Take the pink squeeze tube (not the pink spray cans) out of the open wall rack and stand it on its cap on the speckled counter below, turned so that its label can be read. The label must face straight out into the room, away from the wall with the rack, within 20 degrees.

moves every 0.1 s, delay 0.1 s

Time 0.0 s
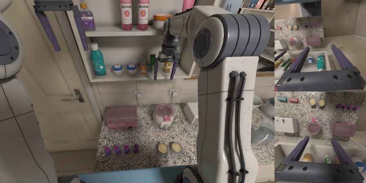C540 R535584380500600500400500493080e540514307 L445532346500600500400500493080e449506283

hold
R502493499503500500500
R506482498507500501500
R511466496512500501500
R515453494516500501480
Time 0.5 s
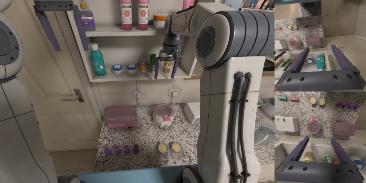C540 R537580379499600506400500492080e541511302 L445532345500600500400500493080e449506283

R518442495520500501500
R519436497522501501500
R520433499523501501500
R521432502523502501500
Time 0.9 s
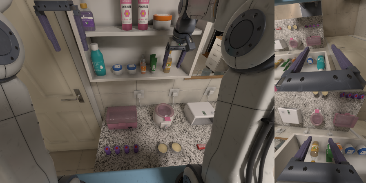C540 R542560378498596529400500493060e544505286 L445532346500600500400500493080e449506283

R521431503524502501500
R521430504524502501500
R521431505523502501500
R520434507522502501500
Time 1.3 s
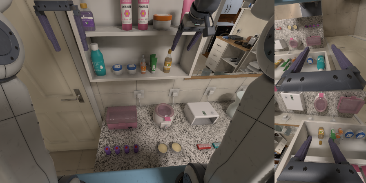C540 R549537380498584554400500495060e545502275 L445532346500600500400500493080e449506283

R517442507519502501500
R514453507516502500500
R509468505511502500500
hold
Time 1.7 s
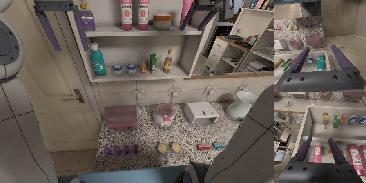C540 R554520382498572569400500497060e545502271 L445532346500600500400500493080e449506283

R502494501503501500500
hold
hold
hold
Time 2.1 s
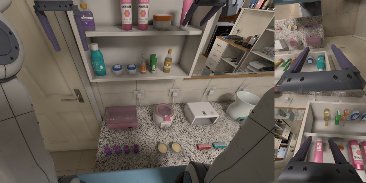C540 R555519382499571571400500498060e545502270 L445532346500600500400500493080e449506283

R500501510
R500503522
R499504537
R499505546
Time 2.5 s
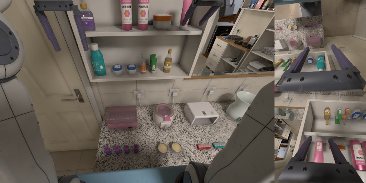C540 R555520388499571571400500498060e545503276 L445532346500600500400500493080e449506283

R499503547500499500500
R499503544
R499501537
R499501530
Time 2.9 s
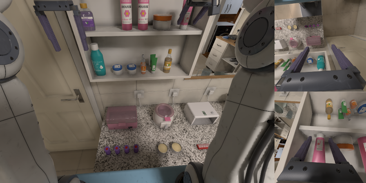C540 R554521402498571570400500498060e547507292 L445532346500600500400500493080e449506283

R499500524
R499500519
hold
R500500506
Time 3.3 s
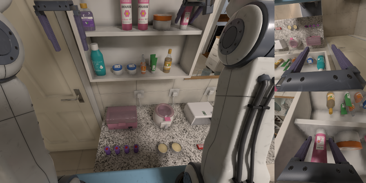C540 R554521409498571570400500498060e548510300 L445532346500600500400500493080e449506283

hold
R500500501500500500460
R500500500500500500460
R500500500500500500460
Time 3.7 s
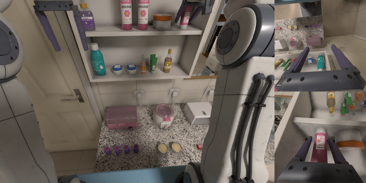C540 R554521410498571571400500498040e548510301 L445532346500600500400500493080e449506283

R500499500500500500490
R500499500500500500490
R500499500500500500490
hold
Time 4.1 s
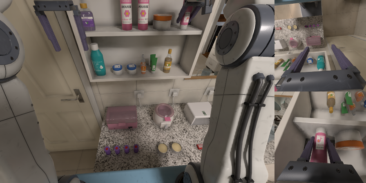C540 R554521410498571571400500497040e548511301 L445532346500600500400500493080e449506283

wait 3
R500495497
R500490494
R501489485
R501492476
R501495465
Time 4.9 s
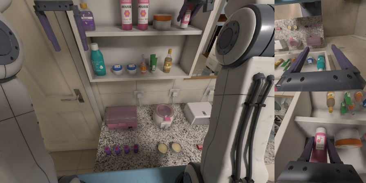C540 R554518408498571571400500498040e548510300 L445532346500600500400500493080e449506283

R501497456
R501499450
R502500450
R501500456
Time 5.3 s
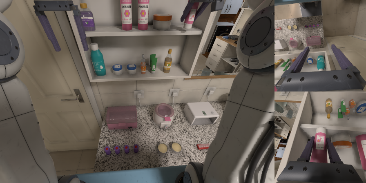C540 R555517393498570571400500498040e546503280 L445532346500600500400500493080e449506283

R501500466
R500500479
hold
hold
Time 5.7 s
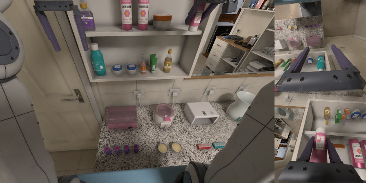C540 R555517383498571571400500497040e545502271 L445532346500600500400500493080e449506283

hold
hold
R502507500500501500500
R503517500500502499500
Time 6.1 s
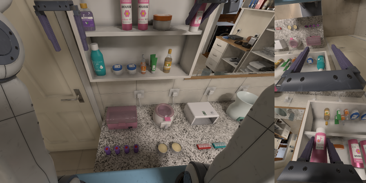C540 R555518382498571571400500498040e545502271 L445532346500600500400500493080e449506283

R506533499500503499500
R507545498499504498500
R509558497499504498500
R510566497499505498500
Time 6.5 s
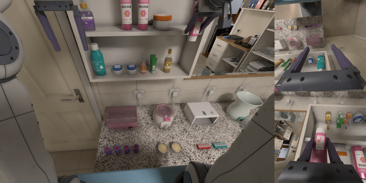C540 R557531382502571570400502502040e544502267 L445532346500600500400500493080e449506283

R511571496499505497500
R512572496499505497500
R512572496500505497500
R512572496500504497500
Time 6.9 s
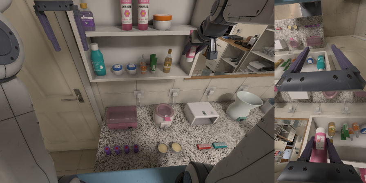C540 R561554381508572569400505507040e544502265 L445532346500600500400500493080e449506283

R512572495500504497500
R512572495
R512572494500503498500
R512572494
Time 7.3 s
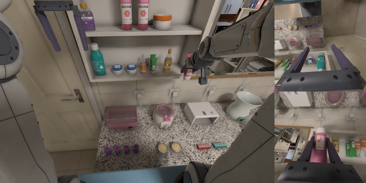C540 R565578380513571569401508511040e545502270 L445532346500600500400500493080e449506283

R512572494500501498500
R513572494499499499500
R514571494
R513571493500497501500
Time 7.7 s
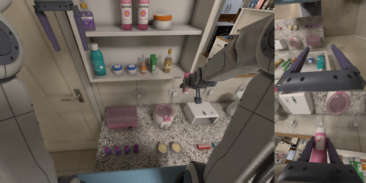C540 R569602378514571569401509511040e548504284 L445532346500600500400500493080e449506283

R513571493500497502500
R513571492500496502500
R513571492500495503500
R513571492500494503500
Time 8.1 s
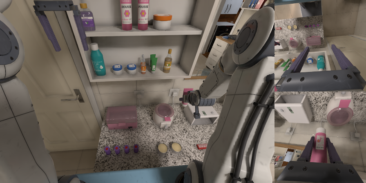C540 R574626376510572569400507507040e558513303 L445532346500600500400500493080e449506283

R513571492500494503500
R512571492500494503500
R511571492500494503500
R511571492501494503500
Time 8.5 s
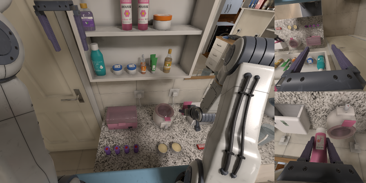C540 R578649374502572569400503500040e572531320 L445532346500600500400500493080e449506283

R510568493501494503500
R509563493501494502500
R507551494501496502500
R506538495501497501500
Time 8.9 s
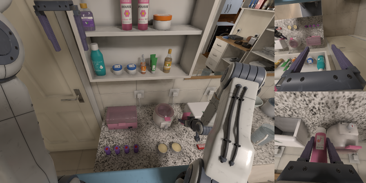C540 R581669372496571570400501494040e582547327 L445532346500600500400500493080e449506283

R503522497
R502510498
hold
hold
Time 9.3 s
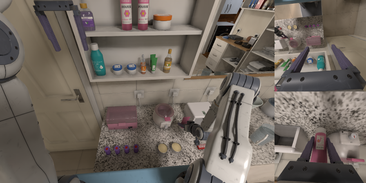C540 R582676371494571570400500492040e587558329 L445532346500600500400500493080e449506283

hold
R499507500500499500500
R499514500500498500500
R499519500500497500500
R500518500
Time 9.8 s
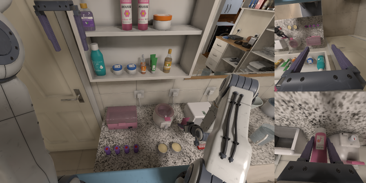C540 R582680371493571570401500490040e589561329 L445532346500600500400500493080e449506283

R500514499
R500510500
hold
R500506499
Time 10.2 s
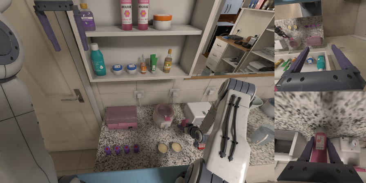C540 R582683371492570571401500489040e590565330 L445532346500600500400500493080e449506283

hold
hold
R500506499499500500530
hold
hold
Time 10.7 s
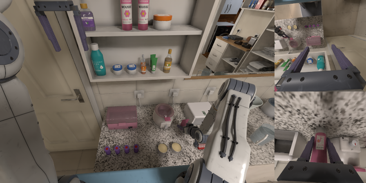C540 R582684371492571570401500489069e590566330 L445532346500600500400500493080e450506283

hold
R499499499
R500498492498500500500
R502497482496500500500
